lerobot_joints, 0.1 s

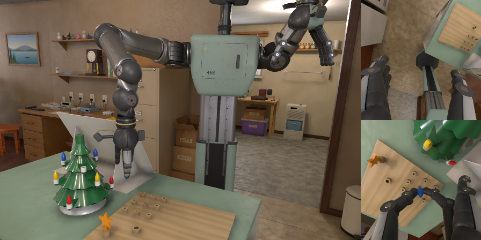R joints 103 42 -127 89 -64 11 -66, 560 -320 142, -2 -2 -100, -92 -38 3, 9, tips 0 -15 145, 23 85 142, 0 11 146, -23 89 140. L joints 151 24 -133 97 -74 52 -121, 510 195 502, 0 0 -100, 0 -100 0, 126, tips 0 76 145, 23 -74 147, 0 -74 147, -23 -74 147. Torso joints 875. Base. Camera 1304 -84 471, -98 -9 -20, -9 100 2
{"right_j1.pos": 103.4, "right_j2.pos": 41.6, "right_j3.pos": -126.9, "right_j4.pos": 89.0, "right_j5.pos": -63.9, "right_j6.pos": 10.6, "right_j7.pos": -66.2, "right_grip.pos": 7, "right_thumb_x.pos": 0.0, "right_thumb_y.pos": -15.1, "right_thumb_z.pos": 144.5, "right_index_x.pos": 23.0, "right_index_y.pos": 85.4, "right_index_z.pos": 142.3, "right_middle_x.pos": 0.0, "right_middle_y.pos": 11.4, "right_middle_z.pos": 146.5, "right_ring_x.pos": -23.0, "right_ring_y.pos": 88.7, "right_ring_z.pos": 140.1, "left_j1.pos": 151.3, "left_j2.pos": 23.8, "left_j3.pos": -132.9, "left_j4.pos": 97.2, "left_j5.pos": -74.2, "left_j6.pos": 51.9, "left_j7.pos": -120.9, "left_grip.pos": 100, "left_thumb_x.pos": 0.0, "left_thumb_y.pos": 75.7, "left_thumb_z.pos": 144.9, "left_index_x.pos": 23.0, "left_index_y.pos": -74.0, "left_index_z.pos": 146.6, "left_middle_x.pos": 0.0, "left_middle_y.pos": -74.0, "left_middle_z.pos": 146.6, "left_ring_x.pos": -23.0, "left_ring_y.pos": -74.0, "left_ring_z.pos": 146.6, "t1.pos": 874.8, "forward.pos": 0.0, "left.pos": 0.0, "turn_left.pos": 0.0}

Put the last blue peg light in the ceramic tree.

{"right_j1.pos": 105.9, "right_j2.pos": 39.2, "right_j3.pos": -127.3, "right_j4.pos": 80.3, "right_j5.pos": -66.7, "right_j6.pos": 16.0, "right_j7.pos": -93.9, "right_grip.pos": 0, "right_thumb_x.pos": 0.0, "right_thumb_y.pos": -7.1, "right_thumb_z.pos": 141.3, "right_index_x.pos": 23.0, "right_index_y.pos": 89.0, "right_index_z.pos": 140.2, "right_middle_x.pos": 0.0, "right_middle_y.pos": -2.3, "right_middle_z.pos": 140.7, "right_ring_x.pos": -23.0, "right_ring_y.pos": 86.8, "right_ring_z.pos": 141.4, "left_j1.pos": 151.1, "left_j2.pos": 23.9, "left_j3.pos": -132.8, "left_j4.pos": 97.3, "left_j5.pos": -74.1, "left_j6.pos": 51.7, "left_j7.pos": -120.7, "left_grip.pos": 100, "left_thumb_x.pos": 0.0, "left_thumb_y.pos": 75.7, "left_thumb_z.pos": 144.9, "left_index_x.pos": 23.0, "left_index_y.pos": -74.0, "left_index_z.pos": 146.6, "left_middle_x.pos": 0.0, "left_middle_y.pos": -74.0, "left_middle_z.pos": 146.6, "left_ring_x.pos": -23.0, "left_ring_y.pos": -74.0, "left_ring_z.pos": 146.6, "t1.pos": 875.9, "forward.pos": 0.1, "left.pos": -0.1, "turn_left.pos": 0.0}
